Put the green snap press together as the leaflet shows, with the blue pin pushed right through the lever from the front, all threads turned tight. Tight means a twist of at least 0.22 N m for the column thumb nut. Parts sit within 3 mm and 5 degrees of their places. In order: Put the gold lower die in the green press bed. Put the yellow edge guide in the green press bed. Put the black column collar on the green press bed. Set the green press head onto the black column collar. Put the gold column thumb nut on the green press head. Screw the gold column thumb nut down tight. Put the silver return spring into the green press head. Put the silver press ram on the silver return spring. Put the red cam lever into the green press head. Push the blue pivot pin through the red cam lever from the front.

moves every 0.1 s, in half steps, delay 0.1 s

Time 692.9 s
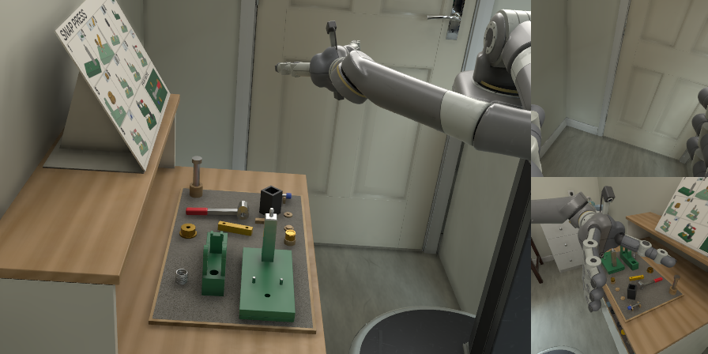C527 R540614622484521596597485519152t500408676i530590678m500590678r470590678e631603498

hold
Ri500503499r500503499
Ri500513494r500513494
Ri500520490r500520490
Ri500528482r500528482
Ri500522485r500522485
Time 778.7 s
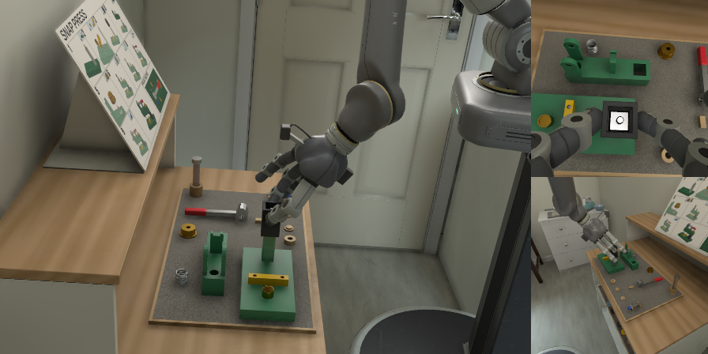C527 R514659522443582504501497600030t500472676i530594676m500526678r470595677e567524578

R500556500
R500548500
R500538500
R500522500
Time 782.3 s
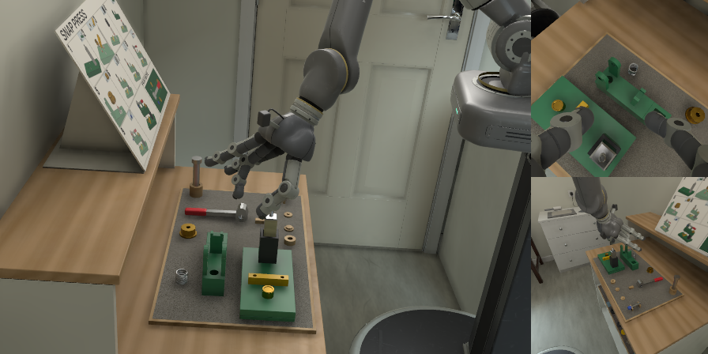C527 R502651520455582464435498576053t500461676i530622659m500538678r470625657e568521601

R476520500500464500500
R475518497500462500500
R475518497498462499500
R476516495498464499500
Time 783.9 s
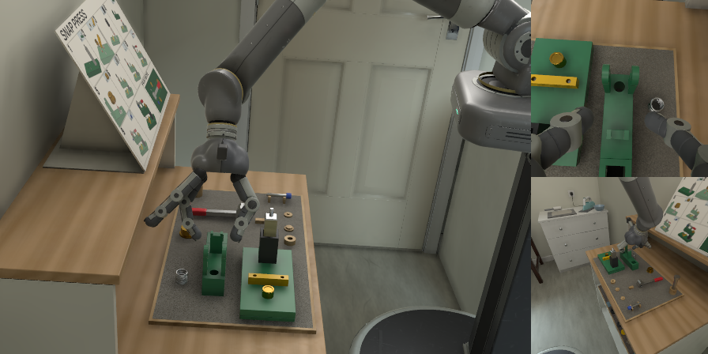C527 R487667517500582442400500500053t500461676i530622659m500538678r470625657e553544585

hold
R500510500
R500522500
R500540500
R500552500
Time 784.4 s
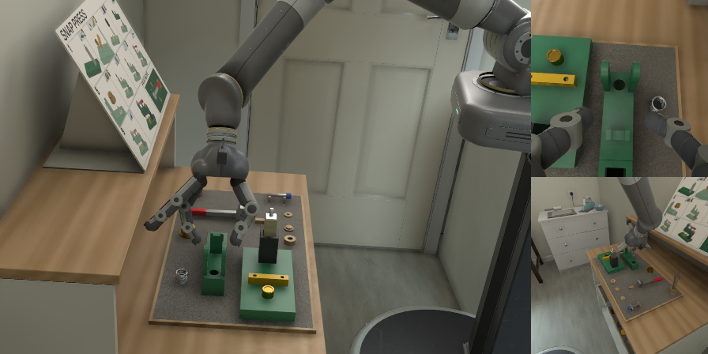C527 R486671517500582442400500500053t500461676i530622659m500538678r470625657e553545585

R500548500
R502538501
R502524501
R500510500
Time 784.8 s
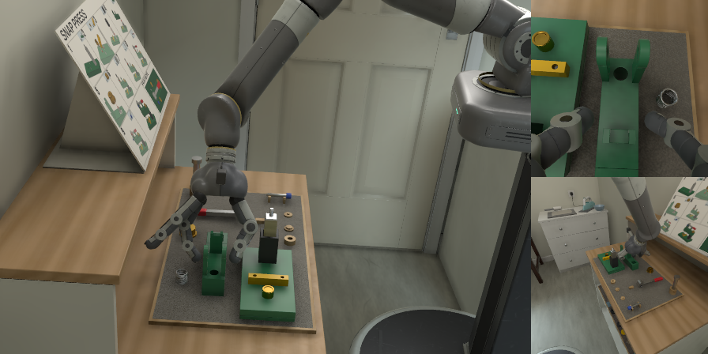C527 R487681517500582442400500500053t500461676i530622659m500538678r470625657e549554585

hold
R500500500
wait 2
R500502500t500504500i500502498m500495500
Rt500505500
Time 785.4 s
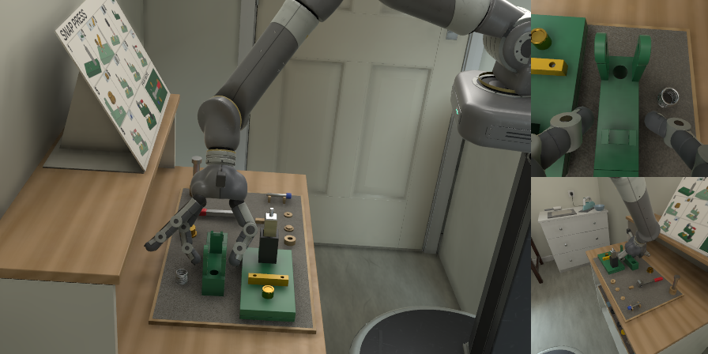C527 R487682517500582442400500500053t500461676i530622659m500537678r470625657e549554585

R500504500t500505500m500494500
R500504500t500505500i500503497m500495500
Rt500505500m500495500
R500498500t500505500m500495500
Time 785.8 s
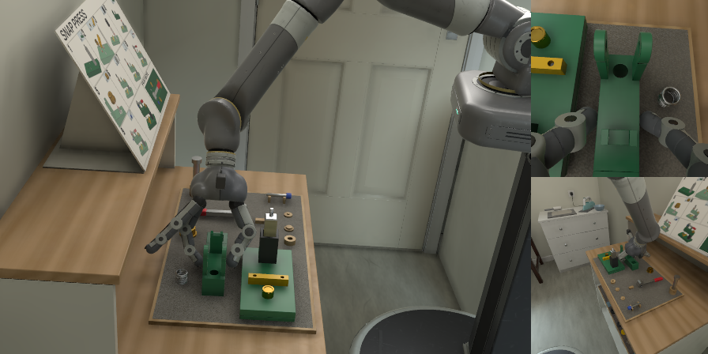C527 R487682517500582442400500500040t500466676i530621660m500530678r470625657e549555585

Rt500500499m500495500
Rt500505499i500503497m500492498r500499501
Rt500516495i500500499m500477492r500494505
Rt500526491i500496503m500464484r500493506
Rt500528490i500494505m500461482r500493506
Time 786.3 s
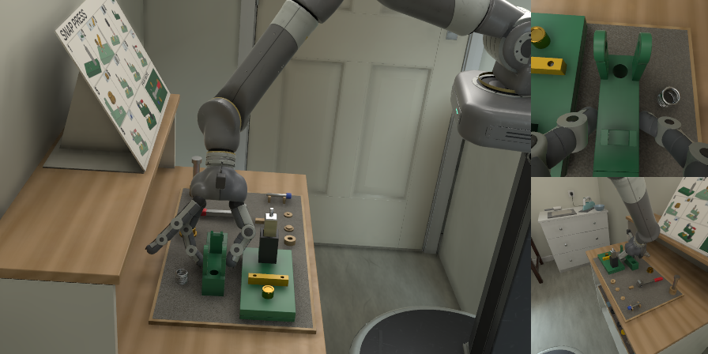C527 R487682517500582442400500500036t500468676i530617664m500527678r470620661e549555585

R500492500t500528490i500494504m500461482r500492506
R499484502i500496503r500492506
R500464500i500496502r500492506
R502442501i500494504m500460481r500492505
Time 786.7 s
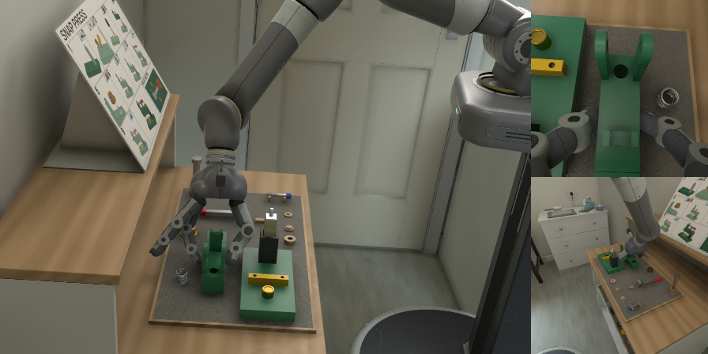C527 R486681517500582442400500500035t500469676i530611668m500527678r470613667e549554585

R510418498i500496503r500492505e526436492
R520406494i500494503
R536402486i500497501r500493504
R551406482i500499500
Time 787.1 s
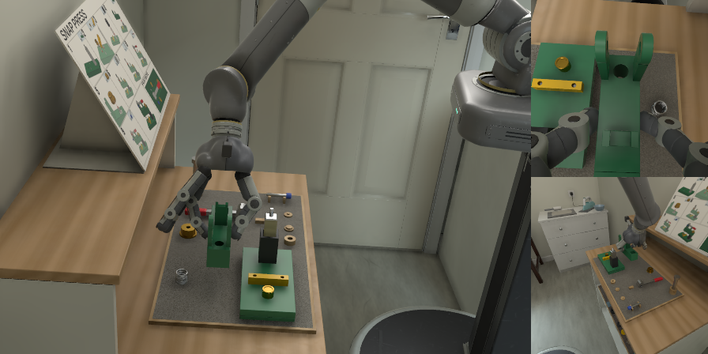C527 R490663516500582442400500500035t500469676i530604672m500527678r470605672e555541584

R562414476i500496502
R569424471i500494503r500497501
R575442469
R571462472499502497500i500496502r500498501
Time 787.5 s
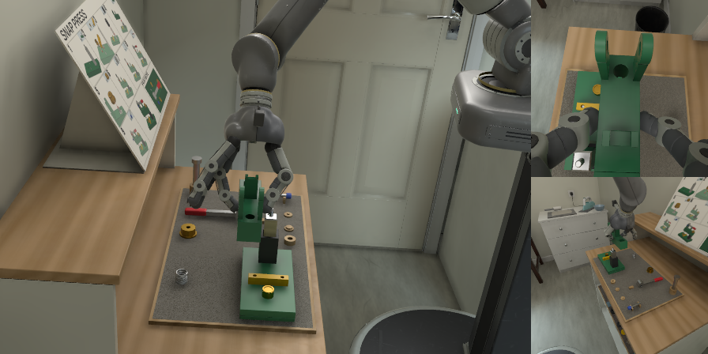C527 R506644509499582442400499500035t500469676i530599675m500527678r470598675e569520583

R549492481i500496501r500497501
R521512492
R504514500
hold
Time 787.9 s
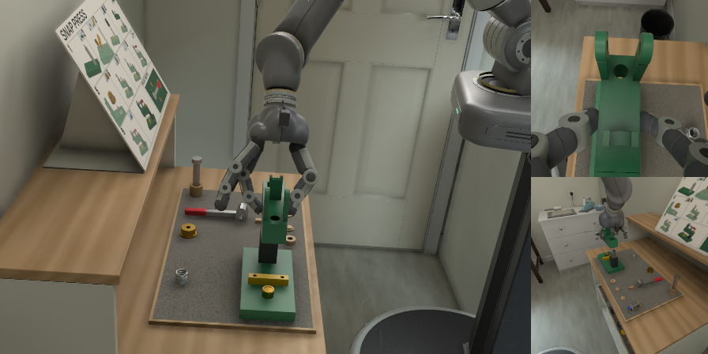C527 R512645507500582442400501501035t500469676i530595676m500527678r470595676e571518583

hold
hold
hold
R500498500
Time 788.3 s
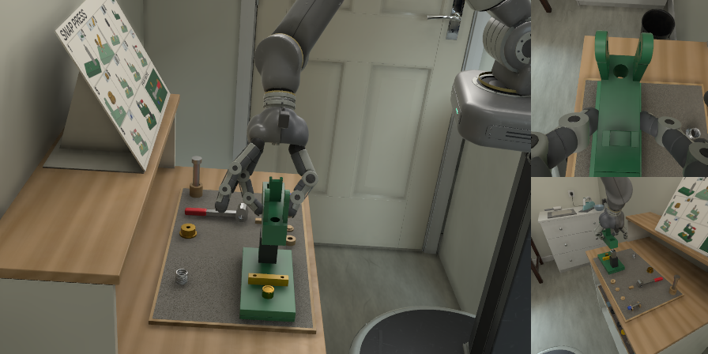C527 R512645506500582442400501501035t500469676i530595676m500527678r470595676e571518583

R502502501499500502500
R502512501
R501522503499500502500
R499526502
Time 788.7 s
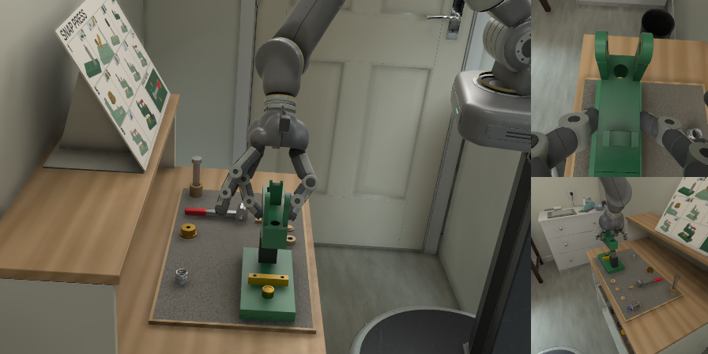C527 R513649506499581442400499501035t500469676i530595676m500527678r470595676e569520584

R501526503
R499530502
R502536501
R500534500
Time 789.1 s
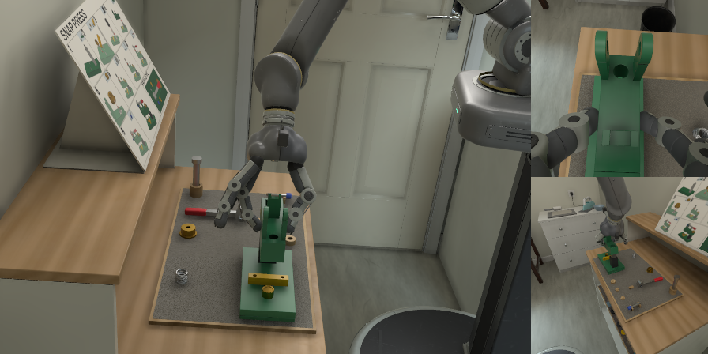C527 R512656506499581442400499501035t500469676i530595676m500527678r470595676e565525584

R502528501
R502516501
R501512503
hold
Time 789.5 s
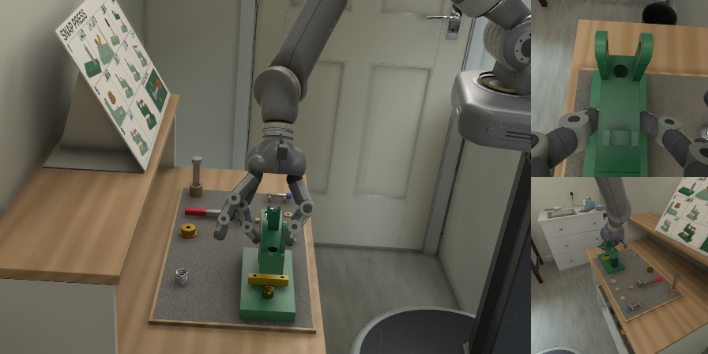C527 R512661506499581442400500501035t500469676i530595676m500527678r470595676e562528585

hold
hold
hold
R502498501t500514496m500479493
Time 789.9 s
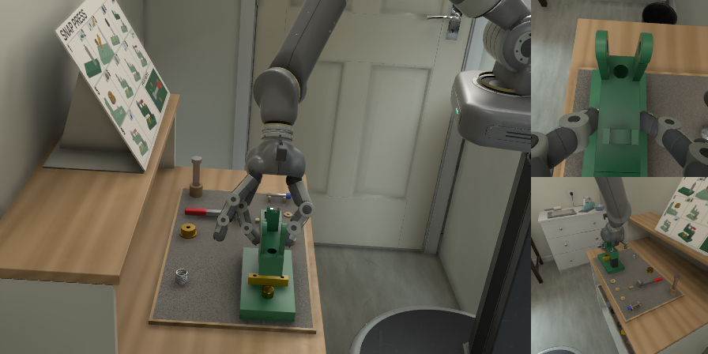C527 R512661506499581442400499501035t500469676i530595676m500528678r470595676e562528585

Rt500501500m500499500
Rt500498500m500501500
R500498500t500497500m500502500
Rt500496500m500502500
Rt500494500i500509496m500506500r500508496
Ri500516492r500518490
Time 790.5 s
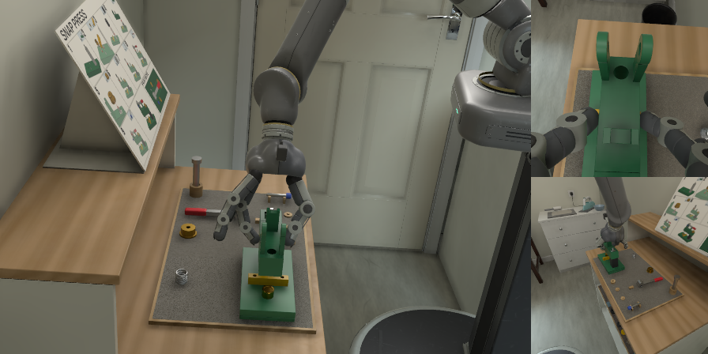C527 R512661506499581442400499501042t500465676i530595676m500531679r470595676e562528585

Rt500498500i500521488r500520488
Ri500519488m500501500r500518488
R502496501i500514489r500513490
R502490501i500509493r500509493
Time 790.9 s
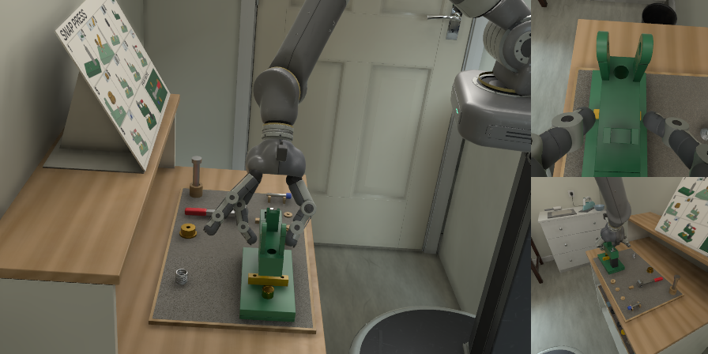C527 R512661506499581442400499501050t500462676i530618663m500536679r470617663e563528585

R500478500500498500500r500506495
R500462500i500503498
R500444500503492499500
R500430500506486501500
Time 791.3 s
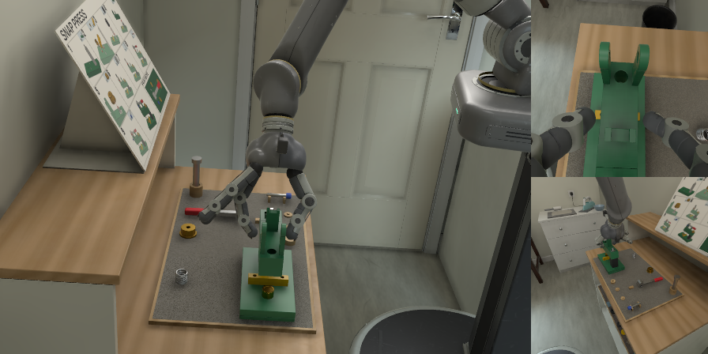C527 R513655507500581442400499500050t500462676i530624658m500536679r470624657e567523584

R495426502509478500500
R490432506511472501500
R484452515514468502500
R479474521514466502500
